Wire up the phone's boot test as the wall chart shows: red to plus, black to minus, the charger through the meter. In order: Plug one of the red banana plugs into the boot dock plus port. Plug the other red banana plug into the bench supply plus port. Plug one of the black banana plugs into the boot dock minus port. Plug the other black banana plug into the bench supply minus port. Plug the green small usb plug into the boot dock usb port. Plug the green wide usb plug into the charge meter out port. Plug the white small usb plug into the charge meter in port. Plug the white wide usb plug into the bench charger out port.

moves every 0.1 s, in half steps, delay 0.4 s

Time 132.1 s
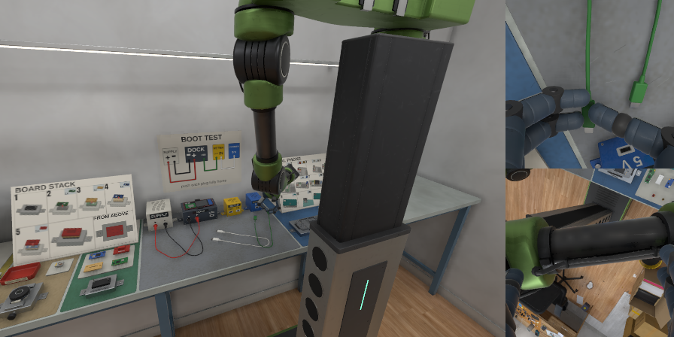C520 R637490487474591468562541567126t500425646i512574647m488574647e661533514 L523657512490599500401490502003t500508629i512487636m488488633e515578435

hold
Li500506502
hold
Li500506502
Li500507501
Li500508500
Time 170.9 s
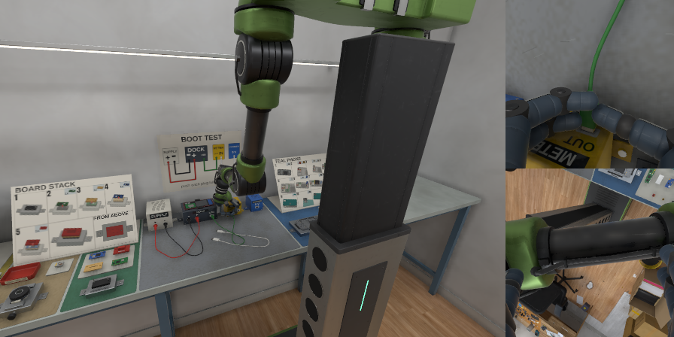C520 R637490487474591468562541567126t500425646i512574647m488574647e661533514 L477662511540591509412541474001t500511628i512498629m488486632e497579433

hold
hold
hold
hold
L496498508
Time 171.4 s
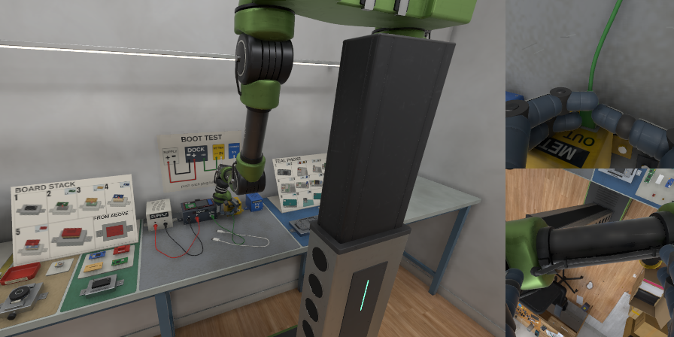C520 R637490487474591468562541567126t500425646i512574647m488574647e661533514 L477662512540591509412541474001t500510628i512498629m488486632e497578434

L500498500
L502498493
L503498490
hold
Li500504497m500514492
hold
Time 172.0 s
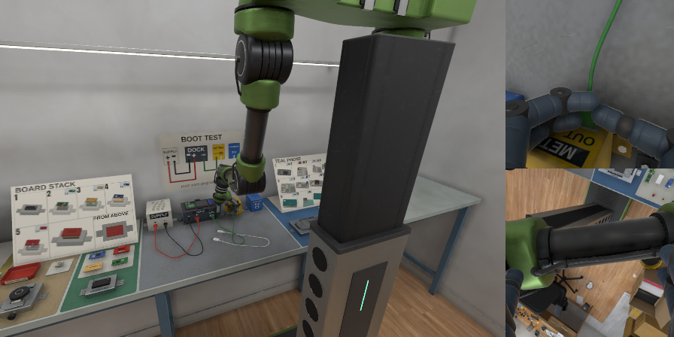C520 R637490487474591468562541567126t500425646i512574647m488574647e661533514 L477662512539591510412541474001t500510628i512499629m488486632e497579433

hold
L504500492
hold
L499498498500500500500
hold
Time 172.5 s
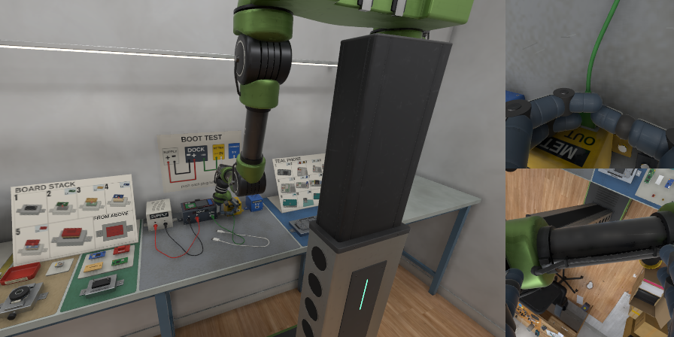C520 R637490487474591468562541567126t500425646i512574647m488574647e662533514 L477661512539591511412541474000t500510627i512501627m488486633e498579432

L499498496
hold
hold
hold
hold
Lt500491495m500516490
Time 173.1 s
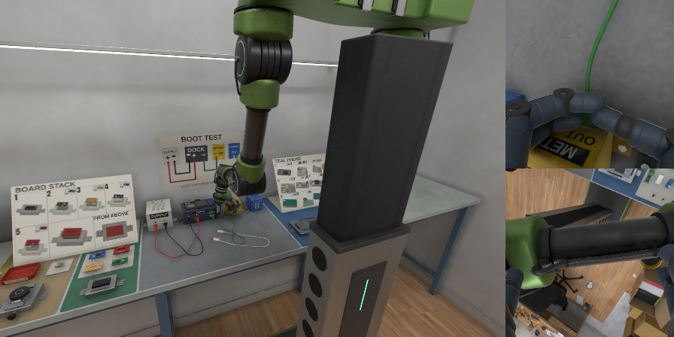C520 R637490487474591468562541567126t500425646i512574647m488574647e662533514 L477661512539591511412541474000t500509627i512501627m488486633e497579432

Lt500494497i500502499m500511494
Lt500498499i500501499m500503498
Lt500501500i500499500m500499500
Lt500502500i500497500m500497500
L499500498t500504500i500496500m500496500
Lt500508501i500488501m500493499
Lt500510502i500483503
Li500485503m500497499
L499498498i500490502m500499499
Li500495501
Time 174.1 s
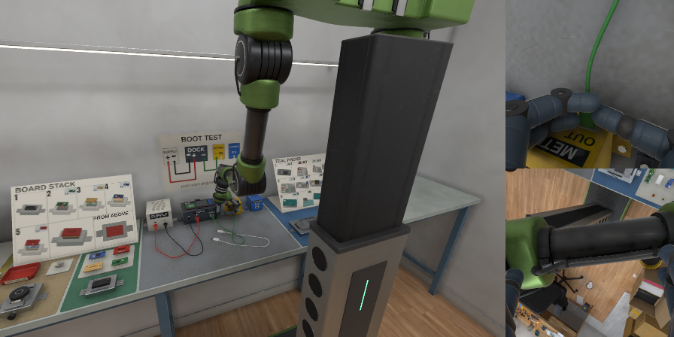C520 R637490487474591468562541567126t500425646i512574647m488574647e662533514 L477661512539591510412541474005t500512627i512498627m488483633e497579432

L501496496m500500499
L503492490
L505484485499500498500
L507474483
L505466483
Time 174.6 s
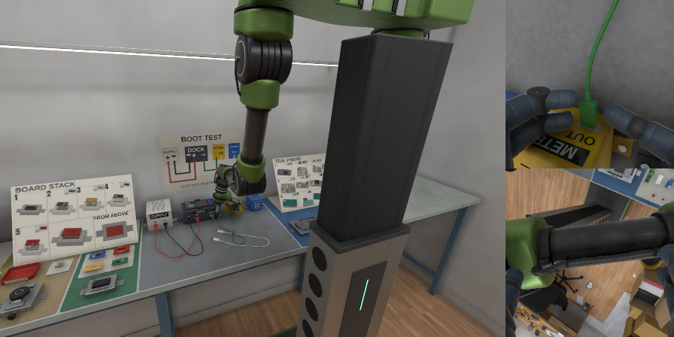C520 R637490487474591468562541567126t500425646i512574647m488574647e661533514 L477661512539591511412541474024t500521629i512481630m488479631e498579432

L505466483
L503470486
L502480489
hold
hold
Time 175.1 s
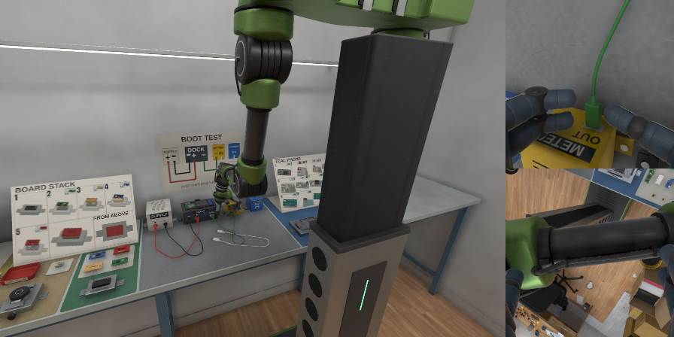C520 R637490487474591468562541567126t500425646i512574647m488574647e661533514 L478657510540591510413541474024t500521629i512480630m488479631e499580428

hold
L496500495499498503500m500501500
L482498473496482512500t500499500i500501500
L466496446492462524500t500494497i500504498m500505498
L449494416485442535500t500498499i500502499m500502499
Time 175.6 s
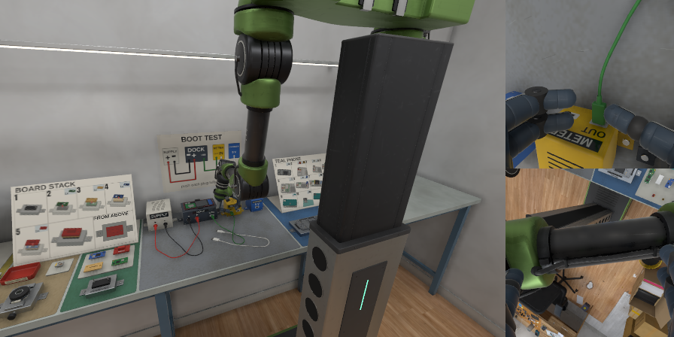C520 R637490487474591468562541567126t500425646i512574647m488574647e661533514 L478654508540591510413541474024t500521629i512480630m488479631e499580427

L436494400479428542500t500494497i500505498m500506498
L431496391471420542500t500502502i500499501m500499501
L429500391466420542500m500499501
L438504410467432533500
L452510432473448525500i500499501
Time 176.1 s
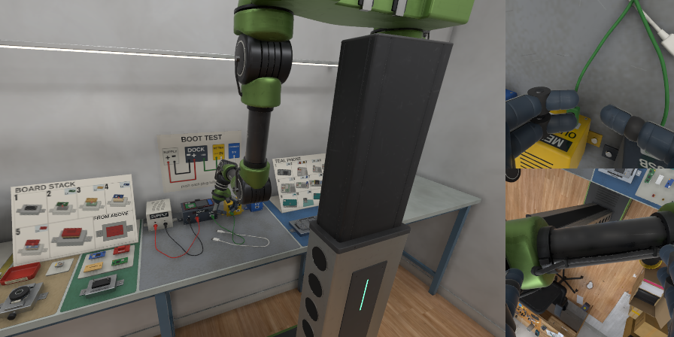C520 R637490487474591468562541567126t500425646i512574647m488574647e662533514 L470653496518598511420522444015t500516627i512484629m488484629e502581420

L471512460482468515500
L486512479
L495508491
hold
hold
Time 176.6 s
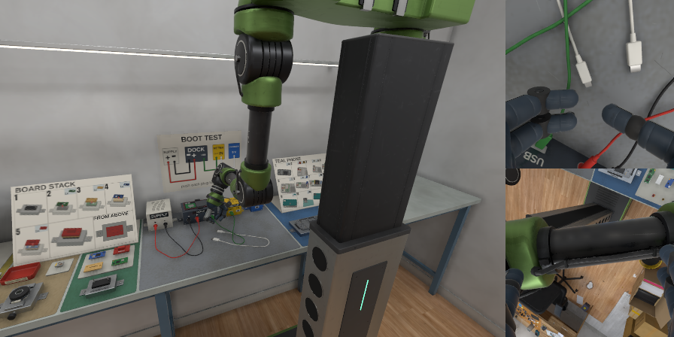C520 R637490487474591468562541567126t500425646i512574647m488574647e661533514 L459655481498600497445496416020t500519629i512482630m488482630e502581419

hold
hold
L487506494501488497500
L473512490501476497500
L464520489501464497500
L464526488500460500500
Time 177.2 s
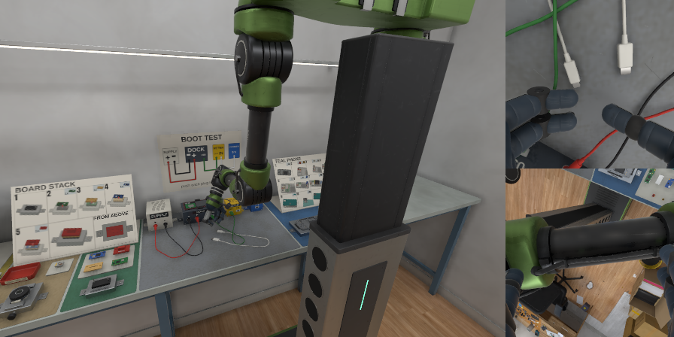C520 R637490487474591468562541567126t500425646i512574647m488574647e661533514 L459656480496600495448494415020t500519629i512482630m488482630e501581420

L471534491500464500500
L483542493500474500500
L492542496
L497540497
L500528500
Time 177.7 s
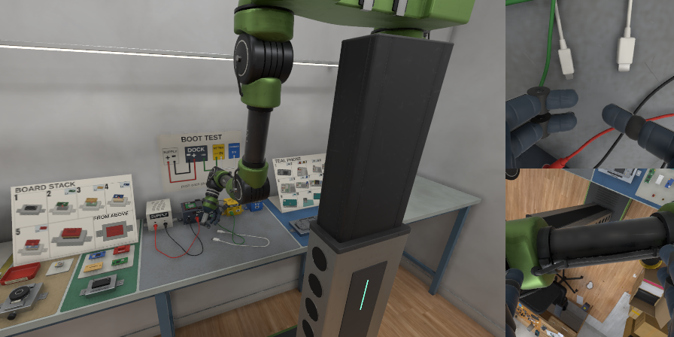C520 R637490487474591468562541567126t500425646i512574647m488574647e661533514 L454659479498600495464495407020t500519629i512482630m488482630e498580425

L499520504500498500500
L502510512
L505504520
L509500524
L513500525
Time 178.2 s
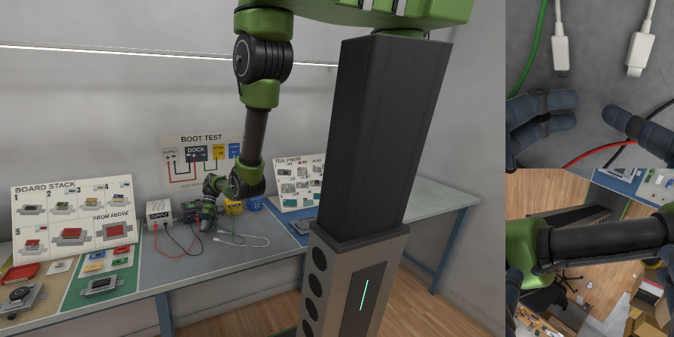C520 R637490487474591468562541567126t500425646i512574647m488574647e662533514 L453667479499600495472495404020t500519629i512482630m488482630e496580428

L521500516
L526500508i500499500
L531500497
L536500494
L541500490
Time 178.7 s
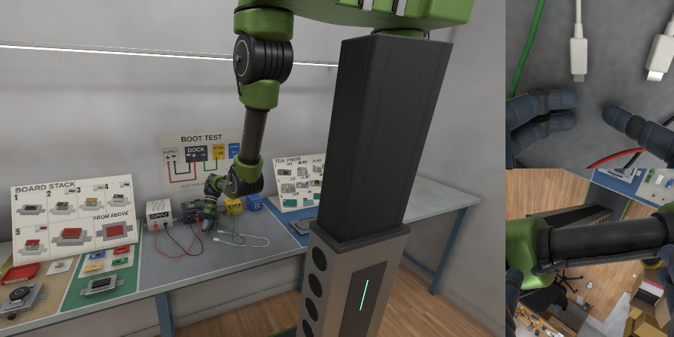C520 R637490487474591468562541567126t500425646i512574647m488574647e661533514 L454668483499600495473495404020t500519629i512482630m488482630e495579432

L542500487
L538498488
L532500489
L524502491
L519502493
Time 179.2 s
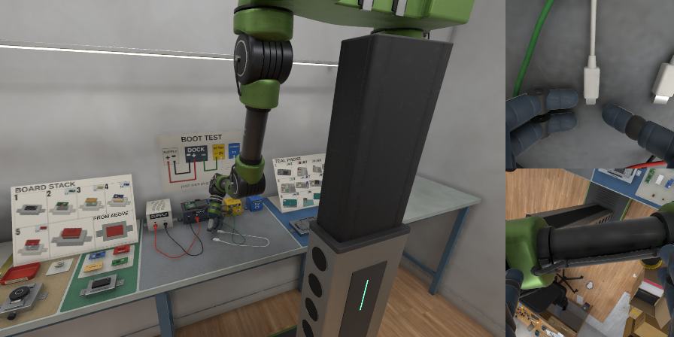C520 R637490487474591468562541567126t500425646i512574647m488574647e662533514 L461668483499600495473495404020t500519629i512481630m488482630e497580429

hold
hold
hold
hold
L499498498494500502500t500495500i500505500m500505500
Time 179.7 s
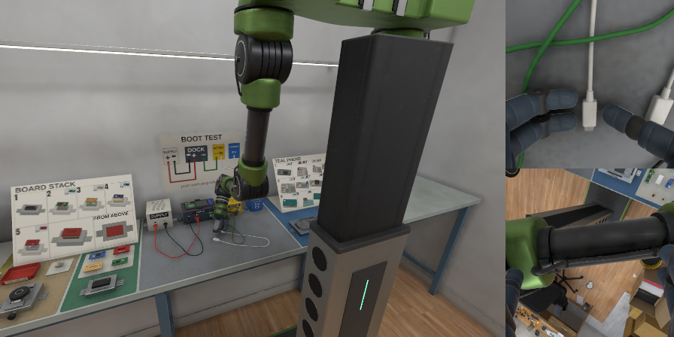C520 R637490487474591468562541567126t500425646i512574647m488574647e661533514 L467668482499600495473495404020t500519629i512482630m488482630e499580426

L499496498488500502500
Lt500495500
Lt500495500i500505500m500505500
Lt500495500i500505500m500505500
L499498498t500495500
Lt500501500i500505500m500499500
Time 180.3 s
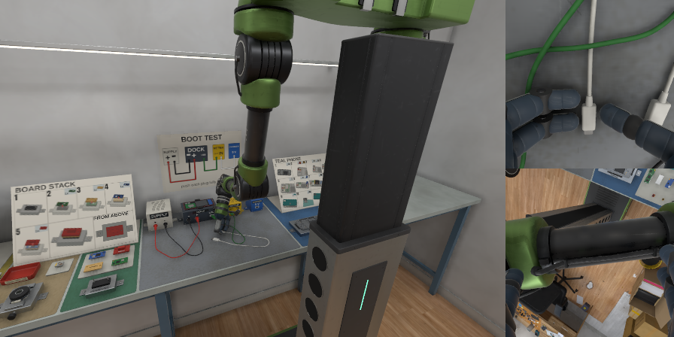C520 R637490487474591468562541567126t500425646i512574647m488574647e661533514 L467668482498600491473491404013t500515629i512485630m488486630e499580428

Li500505500
Lt500497498i500501499m500502498
Lt500494497i500501498m500504498
Lt500493497i500501498m500505498
Lt500496499i500501499m500503500
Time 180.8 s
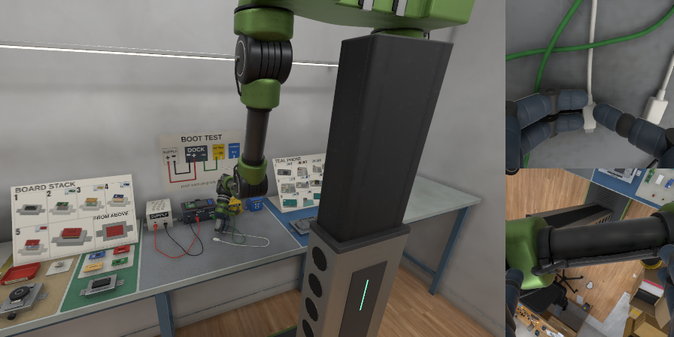C520 R637490487474591468562541567126t500425646i512574647m488574647e661533514 L467667482498599490473490404006t500512630i512491631m488488631e499580429

Lt500497499m500503499
Lt500496498i500501499
Li500502499m500504498
Lt500495497m500505498
hold
Lt500494497i500502500m500506498
Li500502499m500506497
Lt500493496m500507497
hold
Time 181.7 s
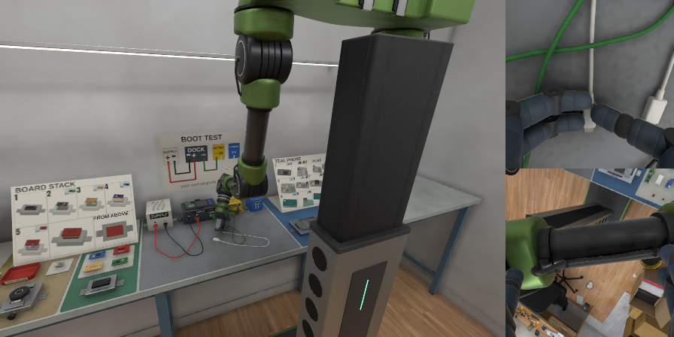C520 R637490487474591468562541567126t500425646i512574647m488574647e661533514 L467667482498599490473489404001t500509629i512494629m488489630e499580429

Lt500492495i500502499m500508496
L499500498
L499498498
L497492499t500490494i500502499m500509496
L496486499
L491478499t500490494i500502499m500511495
L487474500t500490493i500503499m500512493
L483470500503502501500
L478470504504504501500t500490493m500514492
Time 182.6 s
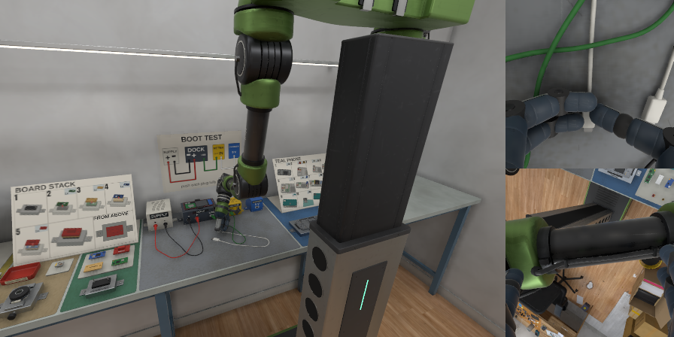C520 R637490487474591468562541567126t500425646i512574647m488574647e661533514 L467666482498599490473490404000t500508628i512497627m488488632e499580429

L476470504505504502500
L472472506505504502500
L473476503
L477482502
hold
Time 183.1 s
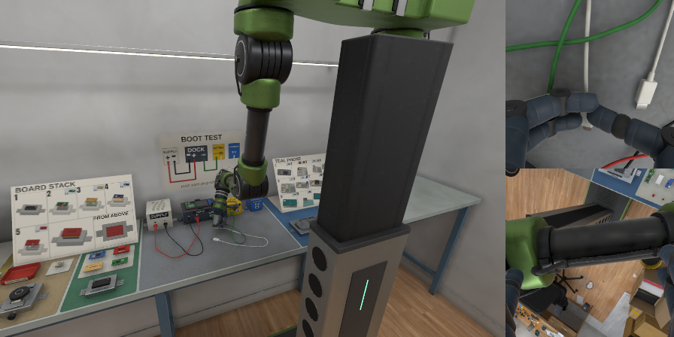C520 R637490487474591468562541567126t500425646i512574647m488574647e661533514 L464661483498600491472491405000t500506627i512498627m488486633e499580427

hold
L497498499
hold
hold
hold
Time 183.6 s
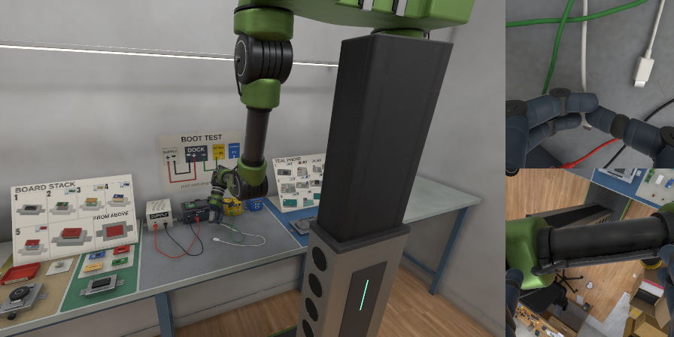C520 R637490487474591468562541567126t500425646i512574647m488574647e661533514 L460657484496600493471492405000t500505626i512498627m488486634e498580427

Lt500492496i500503502m500516490
L499500498502500499500i500489506
Li500489506
Li500489506
Li500488506
Li500488505
Lt500494497i500488505
hold
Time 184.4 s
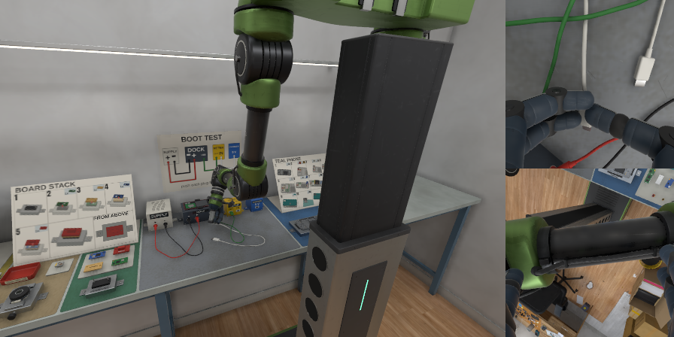C520 R637490487474591468562541567126t500425646i512574647m488574647e661533514 L460657484497600493471493405000t500504626i512491632m488486634e498580427

hold
hold
Li500506502
Li500506502
Li500506502
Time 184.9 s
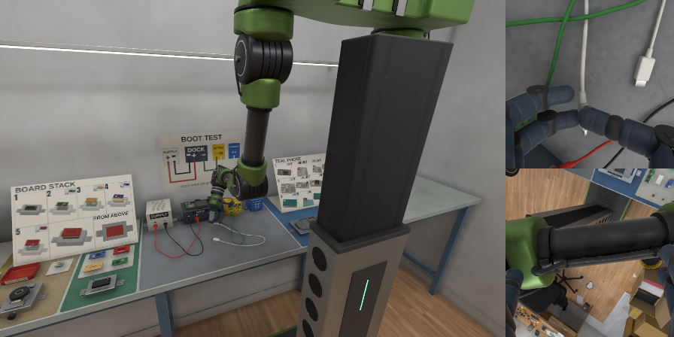C520 R637490487474591468562541567126t500425646i512574647m488574647e661533514 L460657484497600494471493405000t500497622i512476639m488494630e498580427

Li500506502
Li500506502
Li500506502
Li500508500
Li500509499
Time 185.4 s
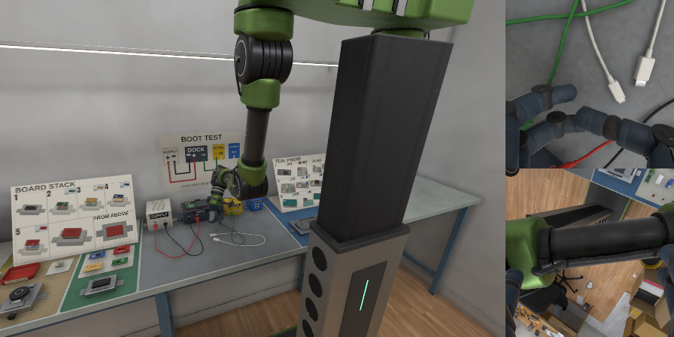C520 R637490487474591468562541567126t500425646i512574647m488574647e661533514 L460657484497600493471493405000t500497622i512481641m488495630e498580427

Li500510498
Li500510497
Li500509497
hold
hold
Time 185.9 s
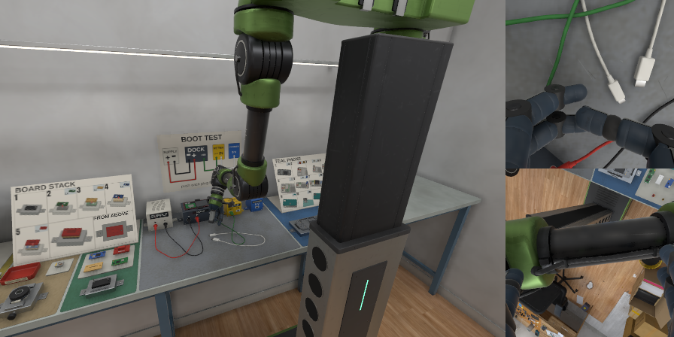C520 R637490487474591468562541567126t500425646i512574647m488574647e661533514 L460657484497600493471493405000t500497622i512492642m488495630e498580427

L498498482513476502500t500516508i500488494m500493501
L496496465524450502500t500519507i500481492m500487501
L496496448531428504500t500519507
L496494448529424504500t500512502i500488496
L499496460520444503500
